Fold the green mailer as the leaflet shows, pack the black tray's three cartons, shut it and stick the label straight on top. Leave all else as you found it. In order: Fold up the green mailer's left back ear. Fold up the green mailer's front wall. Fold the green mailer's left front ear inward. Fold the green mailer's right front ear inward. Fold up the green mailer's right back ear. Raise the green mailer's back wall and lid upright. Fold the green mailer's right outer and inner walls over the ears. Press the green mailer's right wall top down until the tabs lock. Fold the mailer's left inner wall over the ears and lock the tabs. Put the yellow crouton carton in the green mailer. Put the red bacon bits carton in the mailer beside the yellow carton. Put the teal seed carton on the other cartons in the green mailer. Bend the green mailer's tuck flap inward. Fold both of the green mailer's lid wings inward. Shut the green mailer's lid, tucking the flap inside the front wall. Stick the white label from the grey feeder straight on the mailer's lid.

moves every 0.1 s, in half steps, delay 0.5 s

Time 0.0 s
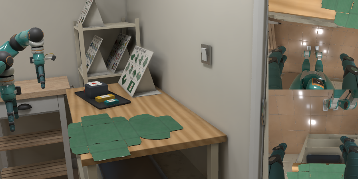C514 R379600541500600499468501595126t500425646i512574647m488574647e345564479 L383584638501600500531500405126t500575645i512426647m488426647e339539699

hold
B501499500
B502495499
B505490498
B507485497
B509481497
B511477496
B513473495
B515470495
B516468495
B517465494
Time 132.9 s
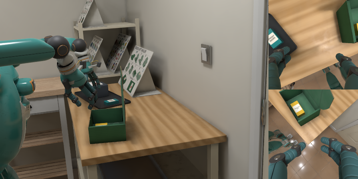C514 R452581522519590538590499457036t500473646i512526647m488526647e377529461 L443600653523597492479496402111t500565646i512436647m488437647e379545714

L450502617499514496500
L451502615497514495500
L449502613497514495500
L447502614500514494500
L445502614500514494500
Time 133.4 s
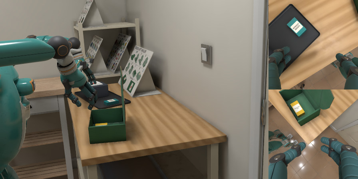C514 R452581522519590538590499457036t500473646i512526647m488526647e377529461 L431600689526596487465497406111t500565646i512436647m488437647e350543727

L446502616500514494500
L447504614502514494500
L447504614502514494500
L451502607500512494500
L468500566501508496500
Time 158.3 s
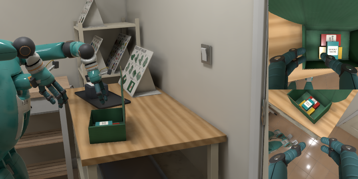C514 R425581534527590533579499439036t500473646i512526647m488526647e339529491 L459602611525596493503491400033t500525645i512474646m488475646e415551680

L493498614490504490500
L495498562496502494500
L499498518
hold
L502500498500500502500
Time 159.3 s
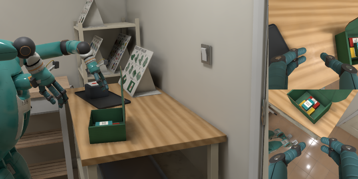C514 R425581534526591533579499439036t500473646i512526647m488526647e339529491 L457600657541589478494478403033t500526645i512475646m488475646e397554737

B499486502
B499480502
B499475502
B498471503
B498468504
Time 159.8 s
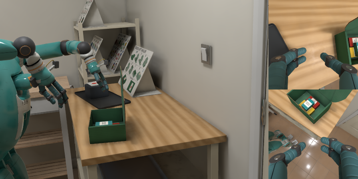C514 R425581533526591533579499439036t500473646i512526647m488526647e339529490 L457600657540589477494478403033t500526645i512475646m488475646e397554736

B498466504
B498465504
B498464503
B498464503
B498466504
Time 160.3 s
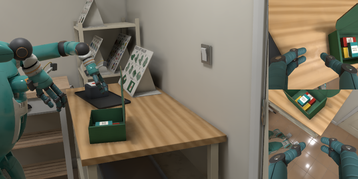C514 R426581521526591533580499440036t500473646i512526647m488526647e340529479 L456600645540589478495478403033t500526645i512475646m488475646e396554725

B498468504
B498471503
B498475502
B499480502
B499485502
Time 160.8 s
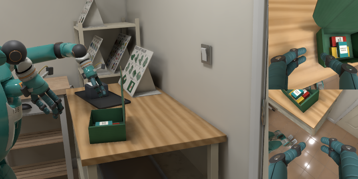C514 R427581503526591534581499441036t500473646i512526647m488526647e342529460 L456600627541589478496478403033t500526645i512475646m488475646e394554707

B499490501
B500495500
hold
hold
hold
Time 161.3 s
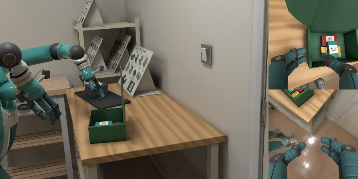C514 R428581490525590534581499442036t500473646i512526647m488526647e343529445 L456600614541589479497478402033t500526645i512475646m488475646e393554692

hold
hold
R518472552489490489500 L502520502
R538444605476478480500 L502536506
R546436626472474476500 L501528508
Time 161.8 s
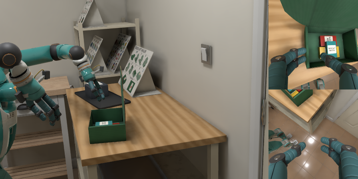C514 R429581489525591534581499442036t500473646i512526647m488526647e343529442 L456600613541589479497478402033t500526645i512475646m488475646e393554690

R547438620472476476500 L502510504
R543448612472476476500e637506549
R545456608474476476500
R548468606478480480500
R548478602483486485500
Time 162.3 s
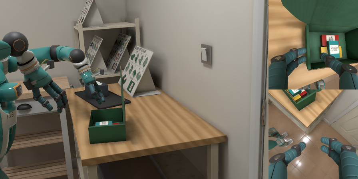C514 R432575499530591528585488449036t500473646i512526647m488526647e353531442 L456604613541589479497478402033t500526645i512475646m488475646e393556690

R548484596489490489500
R549484594491490491500
R547484592491492491500
R547486590491492491500
R549490588493492491500
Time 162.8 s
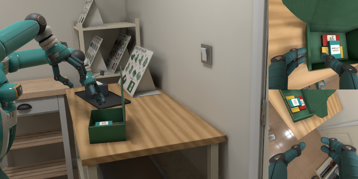C514 R445562529545588514588459475036t500473646i512526647m488526647e388533457 L456605614541589479497478402033t500526645i512475646m488475646e392557690

R549490586493492489500
R550490582491492489500
R550492580491490491500
R550494578493490491500
R550496574493492491500
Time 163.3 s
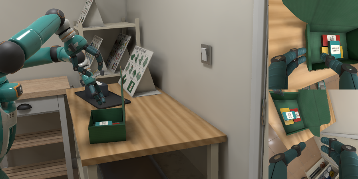C514 R460557557552585509586449489036t500473646i512526647m488526647e408530481 L456605614541589479497478402033t500526645i512475646m488475646e392557690

R551496568491492491500
R547498564491492489500
R527500538
R509500511
hold
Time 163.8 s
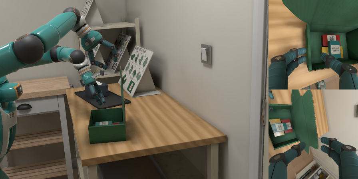C514 R474555579557582506582442500036t500473646i512526647m488526647e416528505 L456605614541589479497478402033t500526645i512475646m488475646e392557690

hold
hold
hold
R502500502
R502502502 L500500502
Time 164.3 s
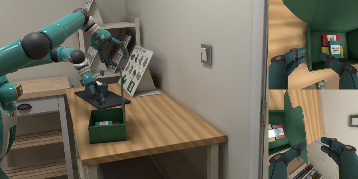C514 R482555590561579504579439506036t500473646i512526647m488526647e417527521 L456605614541589479497478402033t500526645i512475646m488475646e392557690

hold
hold
hold
R500524498 L500532500t500499500i500501500m500501500
R500548498500498502500t500505500i500496500m500496500 L500562500t500494499i500505499m500505499
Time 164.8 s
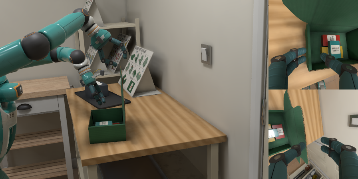C514 R482555590561579505578438506036t500473646i512526647m488526647e417528521 L456605614541589479497478402033t500526645i512475646m488475646e392557690

R502556496i500495500m500495500 L500570500t500496500i500504500m500504500
R500544498500500502500t500505500i500495500m500495500 L502550500t500493500i500508500m500508500
R498538500t500504500i500495500m500495500 L498528500t500490501i500510501m500510501
R498534502t500504499i500498499m500497499 L498510500t500499500i500501500m500501500
R500520500t500510497i500493498m500493498 Lt500491497i500507498m500507498
Rt500503499i500498499m500498499 Lt500498500i500502500m500502500
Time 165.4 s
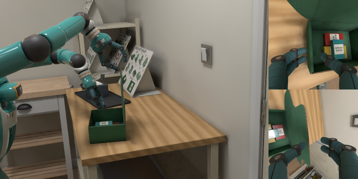C514 R482560590561579505579439506034t500474646i512525647m488525647e418530519 L456612614541589479497478402031t500524645i512477646m488476646e392560690

Rt500505498i500496499m500496499 Lt500492497i500507498m500507498
Rt500501501i500498501m500498501 Lt500487495i500512496m500511496
Lt500481490i500516493m500515493
Rt500501502i500498501m500498501 Lm500514494
Rt500502501i500496500m500496500
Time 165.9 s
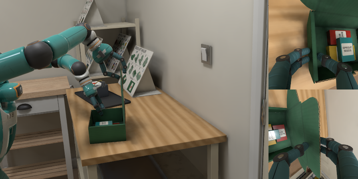C514 R482570590560580505579439506018t500483645i512518646m488518646e420535518 L456619614541589479497478402014t500516645i512485646m488484646e392564690

R500500500t500504500i500496500m500496500 Lt500483492
Rt500505500i500496500m500496500 Li500514494
Ri500496500m500496500 Lm500513495
Rt500499500i500499500m500501500
Rt500507496i500494497m500494497
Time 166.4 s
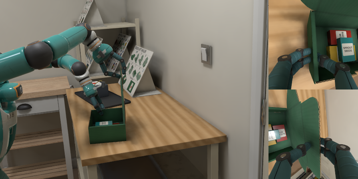C514 R482570590560580505579440507010t500487645i512514646m488514646e420535518 L456619614541589479497478402005t500511643i512488645m488489645e392564690

Rt500516492i500489495m500488495 Lt500485492i500513495m500512495
Rt500522488i500484492m500483492
R500500500t500520489i500485493m500485493 Lt500486493
Rt500519490m500485493
L500502500
Rt500518490
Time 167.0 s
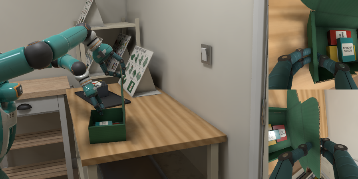C514 R482570590560580505579440507003t500490645i512510646m488510646e420535518 L456619614541589479497478402005t500511644i512488646m488488645e392564690

L498504500i500512495m500511496
R500502500500500496500 L498504500
R498506500501500488500
R494508498502500480500
R490512497502500472500
R486514497501502468500 Lt500487493
R482516497501502466500
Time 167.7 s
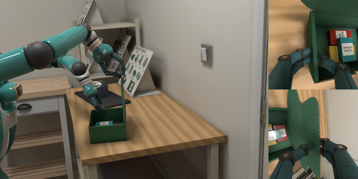C514 R482570590560580505580440507000t500492644i512509645m488509646e420535518 L456619614541589479497478402005t500511644i512488646m488488645e392564690

R482518497503500462500t500516492i500484493m500483492
R482522497503500462500
R480524496503502464500i500482492m500481492 Lt500485493
R480528496501502466500
R482532497500500470500t500513493i500481491m500480490
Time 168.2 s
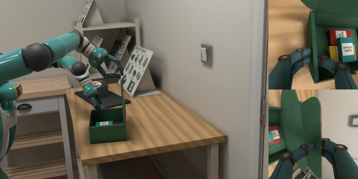C514 R480571590575566506566425506000t500493643i512510646m488510646e420536513 L456619614541589479497478402005t500511644i512488646m488488645e392564690

R484538499502500478500e503520508
R488542499501500484500t500510495i500480490m500479490e503508516
R492546499499500488500e502498520
R498548500499502492500e502498522
R504542500500502494500e500500522
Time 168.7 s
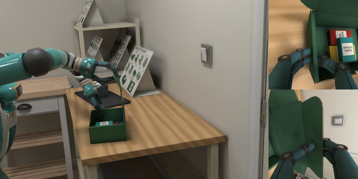C514 R475573589591540508540408503000t500495643i512511646m488512647e420540511 L456619614541589479497478402005t500511644i512488646m488489645e392564690

R508536501500500494500t500513493i500483492m500482491e500496524
R510534503500500494500e497484532
R510526501500500496500e496480530
R504520500498500500500
hold
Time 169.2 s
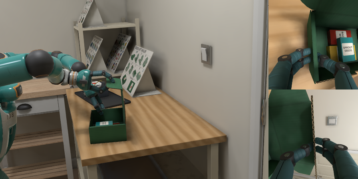C514 R471581589597521508521402502000t500495643i512510645m488510646e421542515 L456619614541589479497478402005t500511644i512488646m488489646e392564690

hold
hold
R502506500t500508496i500491497m500491496e498490502
R498496500t500501500i500499500m500499500e494476504
R486488501t500498500i500502500m500502500e489462507
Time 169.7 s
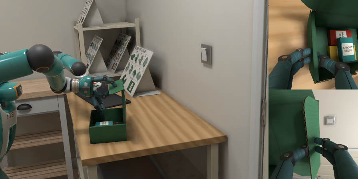C514 R473585589599513508513401501000t500493644i512510645m488510646e420538521 L456619614541589479497478402005t500511644i512488646m488489646e392564690

R470478498t500497500i500503500m500503500e485452509 Lt500489495i500509497m500508497
R447466484500500502500t500496500i500503500m500504500e482446499 Lt500496498i500503499m500503499
R434458469502498504500t500490500i500508500m500508500e473428486 Lt500501500i500499500m500499500
R439468455509496515500t500482500i500518500m500516500e474436454 Lt500502500i500498500m500498500
R454484442518496530500t500479500i500521500m500518500e479468406 L500498500t500503500i500497500m500497500
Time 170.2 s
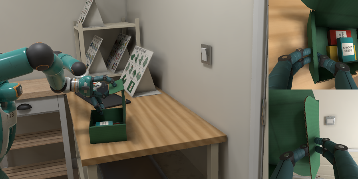C514 R473585589599514508514401501000t500493644i512510645m488510646e420536521 L456619614541589479497478402005t500511644i512488646m488489646e392564690

R474498422527494542500t500484501i500513501m500512501e472488351 L500470500t500503500i500496500m500496500
R488502401532492549500i500505500m500506500 L502436500t500513500i500489500m500489500
R495508389532490551500m500502500 L500430506500510496500t500511501m500489501
R501512388532488551500 L495442514499524490500t500509501i500492501
R508512400530488549500t500505500i500495500m500495500 L494450530499534486500
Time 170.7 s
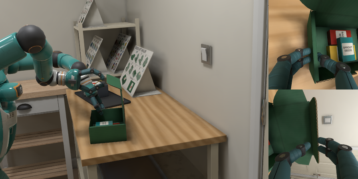C514 R459576583598519510520402499022t500482645i512521646m488521646e414520517 L456619614541589479497478402009t500513644i512487646m488487646e392564690

R512510421527490544500m500495500 L492458550499540484500
R517512435527492542500t500506500m500495500 L493464562499544484500i500499500
R528514448525492538500t500502499i500499500m500499500 L497468562499544482500
R539514461521492534500t500507498i500495499m500495499 L502472554499544482500
R551516468519494534500t500501500i500499500m500499500e516528497 L510476547499544482500
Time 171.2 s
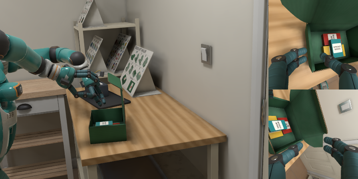C514 R455578557579554527560423478050t500466646i512533646m488533646e397520472 L456606615543587475488478403032t500525645i512476646m488476646e389557693

R566522475521494536500t500506499i500496499m500496499e543546510 L523478534499544482500
R580528482523492536500t500499501i500501501m500500501e562558523 L536480521499540484500
R585522493524492532500t500498501i500500501e571558538 L549480516499534486500
R584522501520492530500i500500501e576554554 L555486514499528488500
R576522506518494526500t500498500e573548564 L557490515501526490500
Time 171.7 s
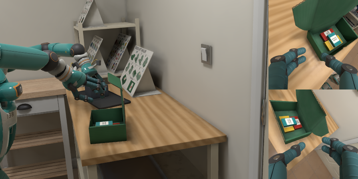C514 R460582541553570547585457469037t500473645i512528646m488527646e383523457 L454595630543580458449484416035t500527645i512474647m488475647e374553705

R546512504511498515500e543530542 L573488516501528488500
R516504499 L587488517501530486500
L563496509501524490500
R500500498 L528498504500510494500
hold
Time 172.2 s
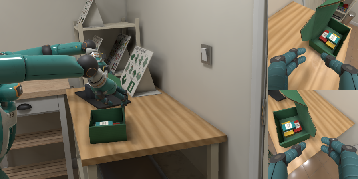C514 R481587537526572564595492470035t500474646i512527647m488526647e400537465 L465590636537574443422492438035t500527645i512474647m488475647e377557704

hold
R496508526 L498508476500498500500
R492514548t500504500i500495500m500495500 L498514452500496500500t500496500i500504500m500504500
R494512554t500505500m500494500 L499514444t500495500i500505500m500505500
R494504550500502500500i500494500m500494500 L500506450i500505500m500505500
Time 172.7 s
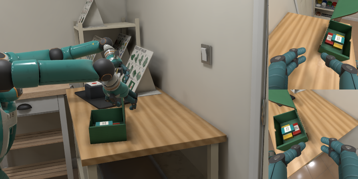C514 R487589538521571568596500470036t500473645i512526647m488526647e405541471 L480587639530571436410499457035t500527645i512474647m488475647e390561692

R494500546t500505500i500495500m500495500 L502502456t500495500i500505500m500505500
R497500538t500503499i500497499m500497499 L503500462t500495499i500504499m500504499
R498502524t500509497i500493497m500492497 L502500478t500498500i500503500m500502500
Rt500502499i500498499m500497499 L501500492t500495499i500505499m500505499
R500500500t500505499i500496499m500496499 Lt500501500i500499500m500499500
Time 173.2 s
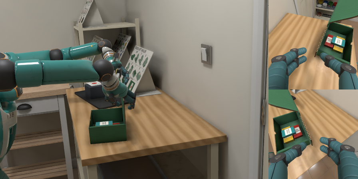C514 R485591546521571567595500470030t500476645i512523647m488523647e407541473 L480589631532571437411500455030t500524645i512477647m488477647e391562692

Rt500499502i500500502m500500502 Lt500496499i500503499m500503499
Rt500501502i500498502m500498502 Lt500499501i500502501m500502501
Rt500501501i500498501m500497501 Lt500497501i500503501m500503501
Rt500504501i500495500m500494500 Lt500497501i500504501m500503501
Rt500505500i500494499m500494499 Lt500496500i500505500m500505500
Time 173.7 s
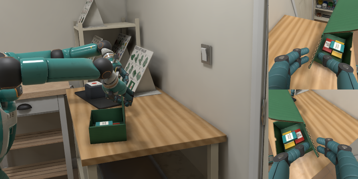C514 R484591554521571567595500469014t500484644i512516645m488515645e408541476 L480589623532571437411500455018t500518645i512483646m488483646e393562689

Rt500505500i500495500m500494500 Lt500495500i500506500m500506500
Rt500505500i500495500m500499500 Lt500495500i500506500m500506500
Rt500500499i500496500 Lt500501500i500506500m500506500
Rt500502499i500499500m500496499 Lt500496498i500503498m500504498
Rt500510495i500495497m500489495 Lt500487494i500508496m500510495
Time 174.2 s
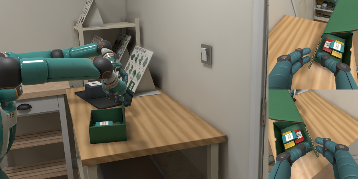C514 R484591554521571567595500469008t500486646i512512647m488511647e408541476 L480589623532571437411500455010t500514646i512487647m488486647e393562689

Rt500518491i500489494m500483492 Lt500479489i500512493m500514492
Rt500522488i500486492m500481490 Lt500478488i500513493m500517491
Rt500520489i500487494m500481491
Lt500480490
hold
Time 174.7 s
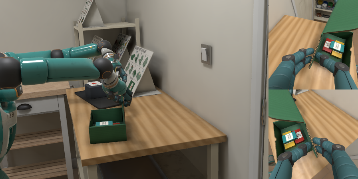C514 R484591554521571567595500470002t500489645i512506646m488510648e408541476 L480589623532571437411500455002t500512646i512495646m488491647e393562689

hold
Re500522494
Re501538490
Re501538492
R500502498e500534494
Re500536496 L500500502
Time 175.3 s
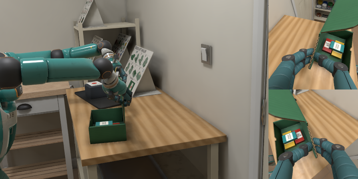C514 R484591554521571567595500470000t500491644i512504645m488508647e409541476 L480589623532571437411500455000t500509645i512496645m488492646e393562689

Re502538496
R500500498500504500500e498534494 L500500502500496500500e498492506
R496502498500516500500e491520485 L498500502500482500500
R494500498500528500500 L494500500502470500500
R490500499500536500500 L490502499502464500500
